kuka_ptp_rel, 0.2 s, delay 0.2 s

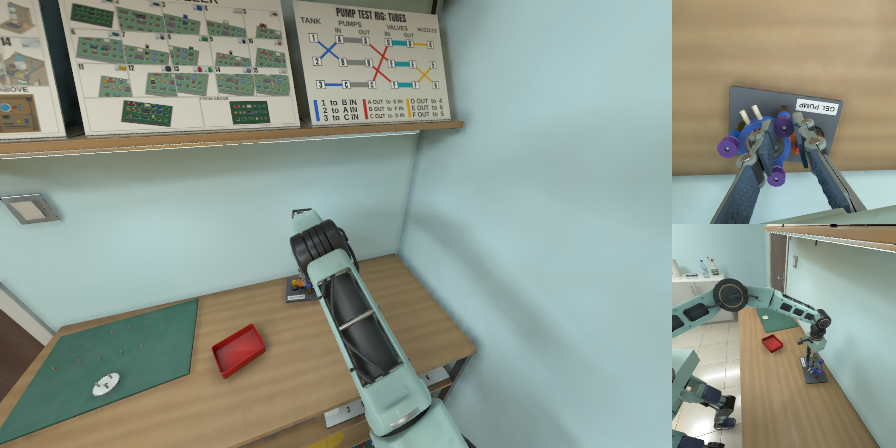R joints -26 64 -20 54 20 64 161, 668 204 882, 2 0 -100, -47 88 0, 23. Torso joints 376. Base. Camera 12 131 1535, 85 -5 -52, -6 -100 0

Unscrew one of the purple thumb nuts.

PTP_REL {A1 -0.54, A2 -1.51, A3 -0.03, A4 3.24, A5 0.02, A6 -1.60, A7 -0.43}
GRIP(0.0)
